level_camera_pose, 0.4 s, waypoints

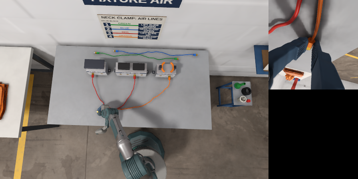R -267 1291 32, -49 87 4, -1 4 -100, 14. Base. Camera 1310, 0 99 17, 100 0 0
R433823258451587504499504400014 B500500500

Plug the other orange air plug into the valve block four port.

R440812261452587510487504401000
